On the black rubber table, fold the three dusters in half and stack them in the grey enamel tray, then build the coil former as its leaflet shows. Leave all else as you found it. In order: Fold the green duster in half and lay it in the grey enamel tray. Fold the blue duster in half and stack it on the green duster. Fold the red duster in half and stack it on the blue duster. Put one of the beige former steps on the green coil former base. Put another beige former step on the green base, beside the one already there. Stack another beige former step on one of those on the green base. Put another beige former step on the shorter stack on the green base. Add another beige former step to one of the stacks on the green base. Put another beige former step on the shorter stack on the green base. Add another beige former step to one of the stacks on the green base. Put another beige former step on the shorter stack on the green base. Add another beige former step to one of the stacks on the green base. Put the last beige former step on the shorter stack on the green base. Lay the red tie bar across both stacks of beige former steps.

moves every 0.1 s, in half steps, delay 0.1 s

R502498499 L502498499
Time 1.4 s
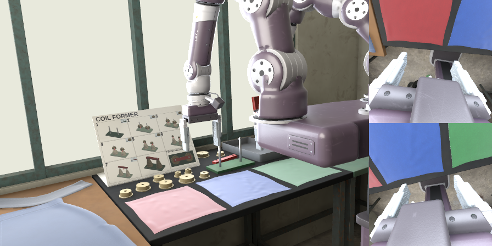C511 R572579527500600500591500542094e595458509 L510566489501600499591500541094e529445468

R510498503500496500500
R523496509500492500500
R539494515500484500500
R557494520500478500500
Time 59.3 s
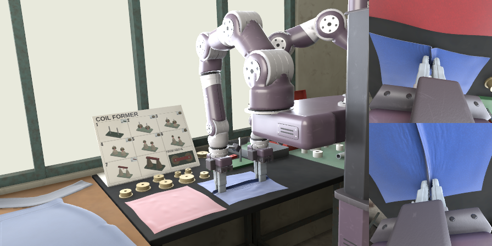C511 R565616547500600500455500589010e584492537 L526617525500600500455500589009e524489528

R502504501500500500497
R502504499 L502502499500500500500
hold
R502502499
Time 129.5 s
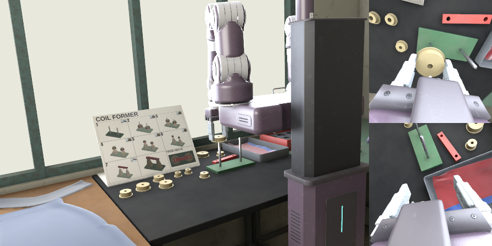C511 R588583612436574479469500595092e625471619 L531583585500600500587500549057e534463555

hold
L499500498
L499502498
hold
L501502498
L501504498
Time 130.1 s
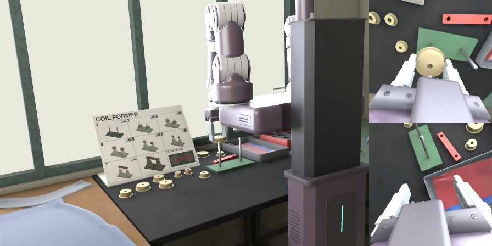C511 R588583612436574479469500595092e625471619 L531584585500600500587500549057e533463555

L501506498
L499506498
L499506498
L499508498
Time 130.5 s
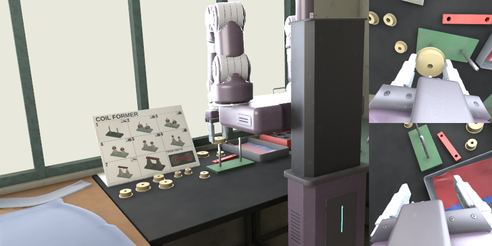C511 R588582612436574479469500595092e625471619 L531586585500600500587500549057e533464556

L501510498
L501510498
L499510498
L499510498
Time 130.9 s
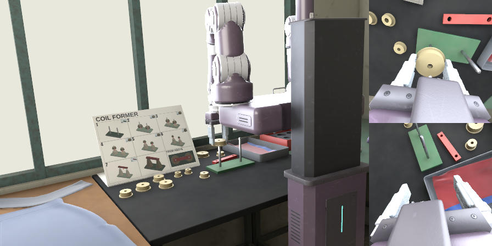C511 R588583612436574479469500595092e625471619 L531588585500600500587500549057e533466557

L501508498
L501508498
L499510498
L499510498
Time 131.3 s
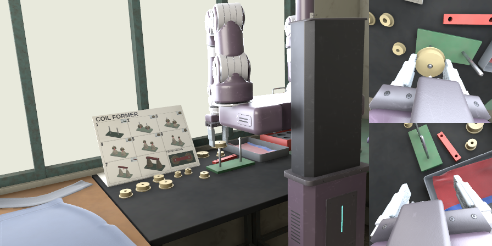C511 R588583612436574479469500595092e625471619 L531590585500600500587500549057e533468559

L499510498
L501510498
L500510500
L499508498
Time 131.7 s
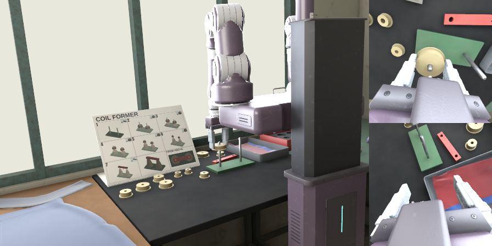C511 R588583612436574479469500595092e625471619 L531593585500600500587500549057e533470560

L499508498
L499510498
L499510498
L500510500
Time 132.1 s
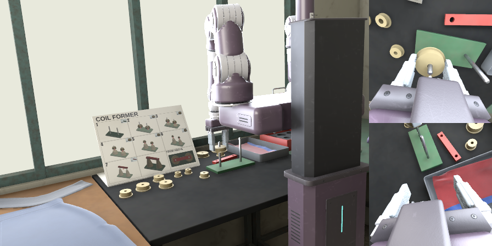C511 R588583612436574479469500595092e625471619 L531595584500600500587500549057e533472561

L500510500
L499510498
L499508498
L498508499
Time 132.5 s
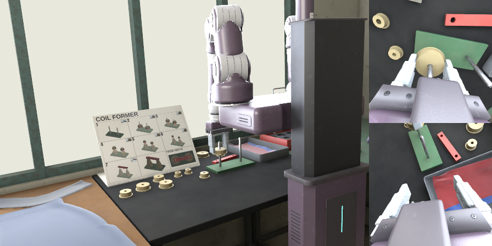C511 R588583612436574479469500595092e625471619 L531597584500600500587500549057e533474562

L500510500
L498510499
L499510498
L499510498
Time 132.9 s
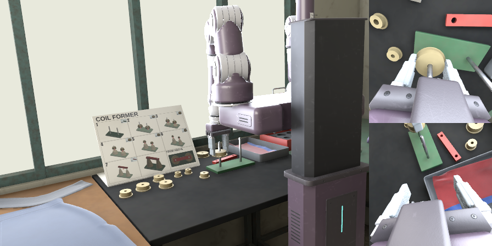C511 R588582612436574479469500595092e625471619 L531600585500600500587500549057e533476563

L499496498
hold
hold
hold
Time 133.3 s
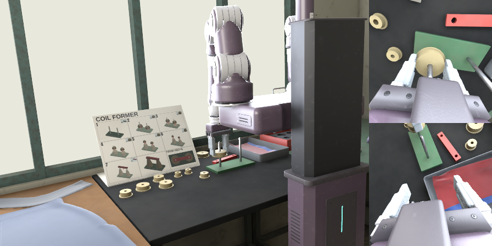C511 R588583612436574479469500595092e625471619 L531600584500600500587500549057e533475563

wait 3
L501500498
L501504498
L501506498
L501506498
L501506498
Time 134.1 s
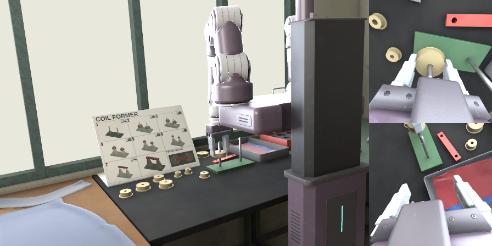C511 R588583612436574479469500595092e625471619 L531601585500600500587500549057e533477564

L499508498
L499508498
L501508498
L501508498
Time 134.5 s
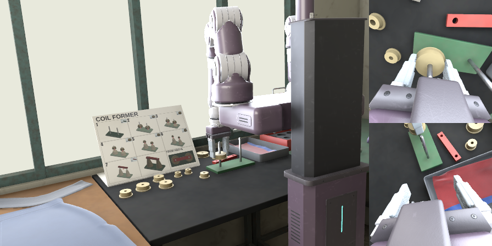C511 R588582612436574479469500595092e625471619 L531603585500600500587500549057e533478565

L499508498
L499506498
L501506498
L501508498
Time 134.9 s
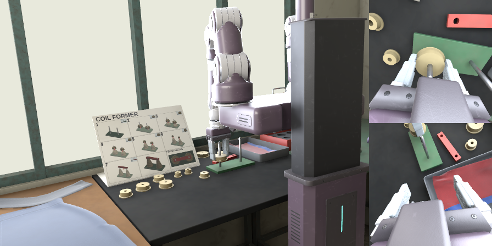C511 R588583612436574479469500595092e625471619 L531604585500600500587500549057e533480565

L501506498
hold
hold
L499498498500500500510
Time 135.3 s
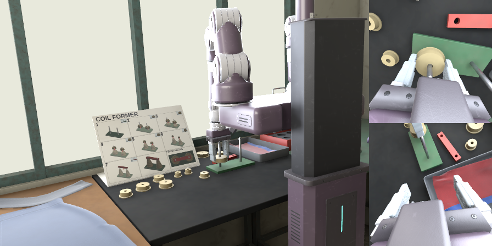C511 R588583612436574479469500595092e625471619 L531606584500600500587500549057e533481566

L499500498500498500517
hold
L501498498
L501496498
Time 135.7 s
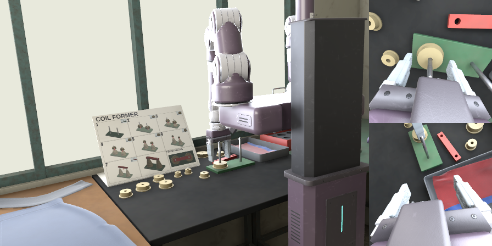C511 R588583612436574479469500595092e625471619 L531606584500600500587500549074e533481566

L501494498
hold
hold
hold
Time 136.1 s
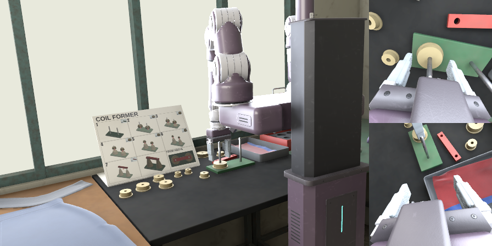C511 R588583612436574479469500595092e625471619 L531605584500600500587500549074e533480566

L499482498500502500500
L499462498
L499440498
L501426498
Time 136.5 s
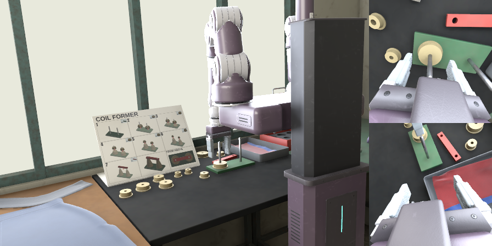C511 R588583612436574479469500595092e625471619 L531598584500600500587500549074e533474563

L500424500
L500432508
L499444539
L501456571498500499503
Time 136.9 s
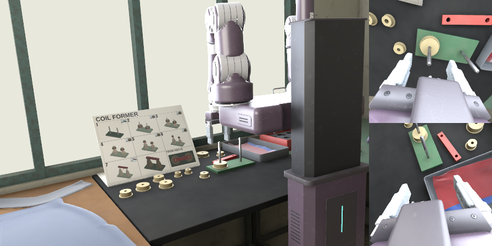C511 R588582612436574479469500595092e625471619 L531584588500600500587500549074e534464557

L496474588
L489490590500500500500
L482504591
L480512592
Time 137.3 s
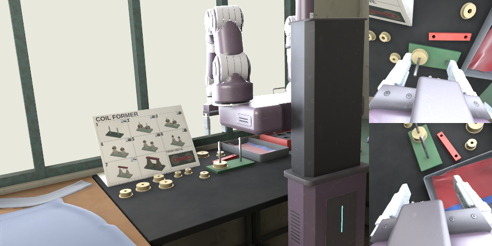C511 R588583612436574479469500595092e625471619 L529582607500600499587500549077e533468565

L478520593
L476526591
L474530584
L474534576
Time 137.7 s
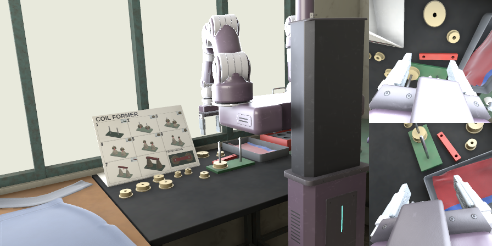C511 R588583612436574479469500595092e625470619 L524587626500600499587501549077e530481577

L474540563
L471548550
L467564536
L464578523
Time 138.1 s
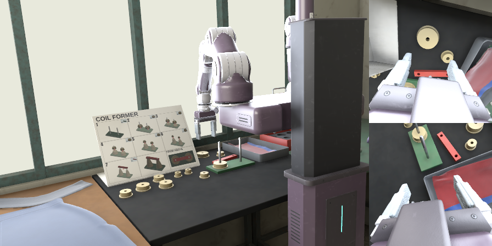C511 R588582612436574479469500595092e625470619 L518599638500600499587501549077e527497584

L474582511
L487576502
L496560499
L499544498
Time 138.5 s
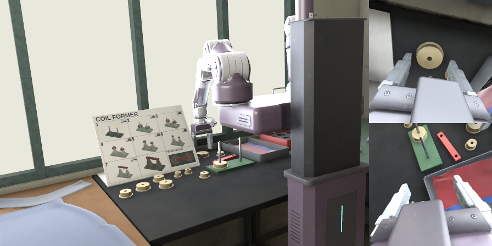C511 R588583612436574479469500595092e625470619 L515613639500600499587500549077e525512586

L499522498
L499508498
hold
hold
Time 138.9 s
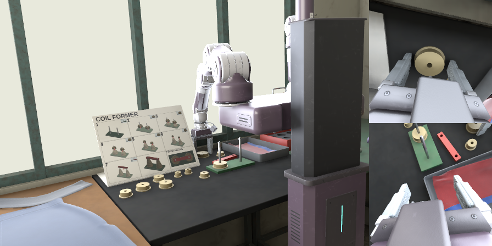C511 R588583612436574479469500595092e625470619 L515616639500600500587500549077e525515586

L501498498500500500489
hold
hold
hold
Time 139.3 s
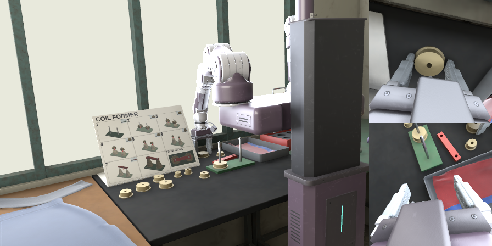C511 R588583612436574479469500595092e625470619 L515616639500600499587500549066e525515586

L499498496502500501460
L499498496502500501460
L499498498500500500490
L499498498500500500490
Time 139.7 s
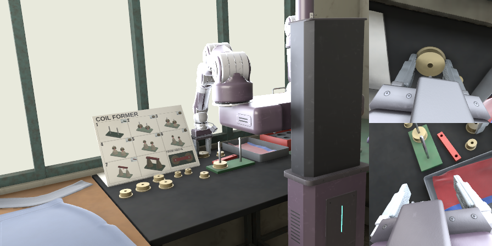C511 R588583612436574479469500595092e625470619 L515616639500600500587500549057e525514586

L499498498500500500490
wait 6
L499496498
hold
hold
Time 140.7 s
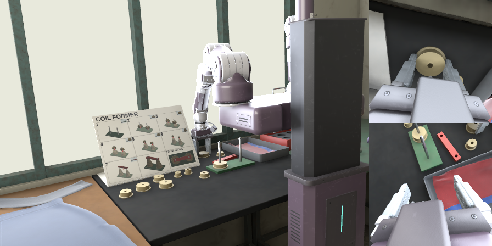C511 R588583612436574479469500595092e625470619 L515616639500600500587500549057e525514586

hold
L501484498
L501470498
L499450498
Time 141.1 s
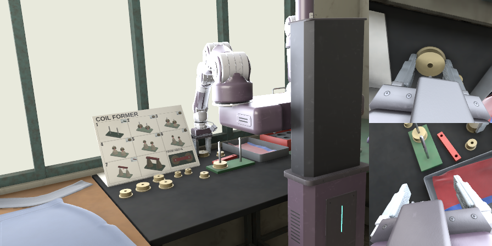C511 R588583612436574479469500595092e625470619 L515613639500600500587500549057e525511586

L501436496501500498500
L508422494
L518416488
L530418484
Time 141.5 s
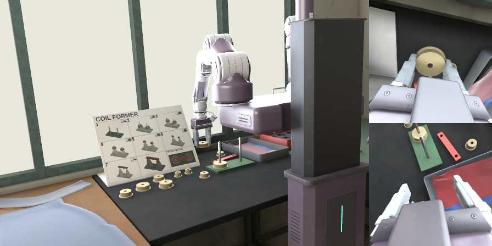C511 R588583612436574479469500595092e625471619 L517598638500600501587499549057e526497584

L538428477
L543444473
L545458467
L548470455
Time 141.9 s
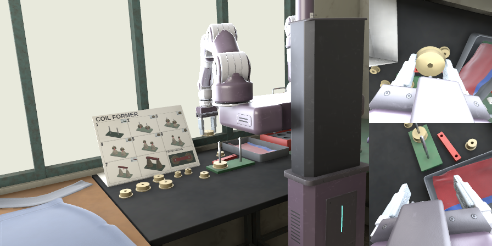C511 R588583612436574479469500595092e625471619 L525586633500600501587500549057e531484580

L553474446
L557476437
L559478432
Re499500502 L560484428e532466459
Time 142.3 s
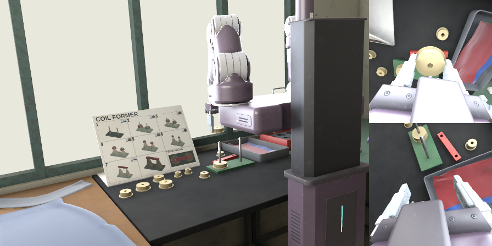C511 R588583612436574479469500595092e625471619 L536582622500600501587500549057e537474573

L558490429
L555494430
L551500431
L548506435
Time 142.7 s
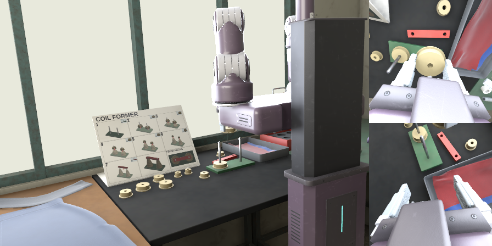C511 R588583612436574479469500595092e625471619 L549581606500600501587500549057e543468565

L542510441
L532510453
L522510467
L510506480
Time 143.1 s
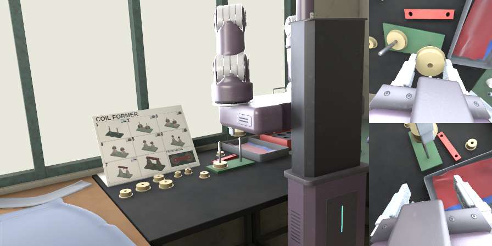C511 R588582612436574479469500595092e625471619 L555583599500600500587500549057e547467561

hold
hold
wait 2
L499500496
L497502495
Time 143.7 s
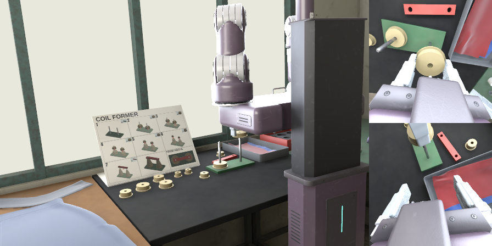C511 R588583612436574479469500595092e625471619 L555583598500600500587500549057e548467561

L497504497
L499504498
L501504498
L501504498
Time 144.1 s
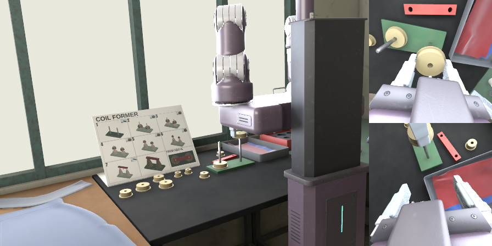C511 R588583612436574479469500595092e625471619 L555584598500600500587500549057e548468561

L499504498
L499506498
L499508498
L499510498
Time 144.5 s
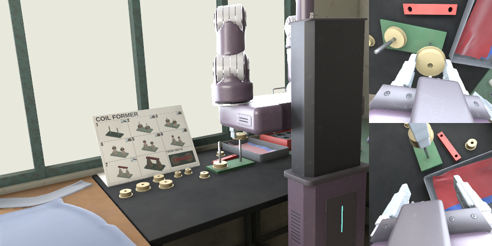C511 R588583612436574479469500595092e625471619 L555586598500600500587500549057e548469562

L499510498
L499510498
L499510498
L499508498
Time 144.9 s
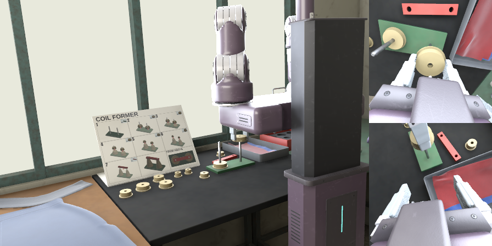C511 R588583612436574479469500595092e625471619 L555588598500600500587500549057e548471563

L501508498
L501510498
L499510498
L499510498
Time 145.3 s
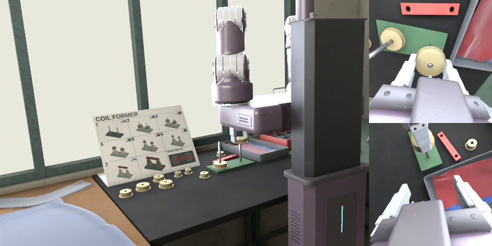C511 R588583612436574479469500595092e625471619 L555591598500600500587500549057e548472564

L499508498
L499508498
L499508498
L501510498
